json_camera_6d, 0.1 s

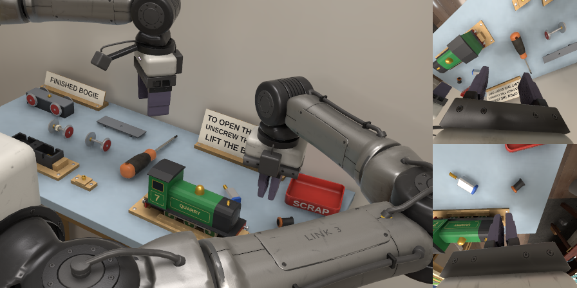R 92 77 920, -9 84 53, 94 25 -23, 7. L -117 -82 969, -10 84 54, -36 -53 77, 58. Base. Camera 1499, 10 -84 -53
{"right": {"position": [0.092, 0.077, 0.920], "rotation": [0.330, -0.479, 0.813, 0.939, 0.252, -0.232], "gripper": 0.007}, "left": {"position": [-0.117, -0.082, 0.969], "rotation": [-0.928, 0.119, -0.354, -0.360, -0.532, 0.766], "gripper": 0.058}, "base": [0.000, 0.000, 0.000]}

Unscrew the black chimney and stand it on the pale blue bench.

{"right": {"position": [0.095, 0.079, 0.923], "rotation": [0.665, -0.345, 0.663, 0.741, 0.416, -0.527], "gripper": 0.036}, "left": {"position": [-0.117, -0.082, 0.968], "rotation": [-0.928, 0.119, -0.354, -0.360, -0.532, 0.766], "gripper": 0.058}, "base": [0.000, 0.000, 0.000]}
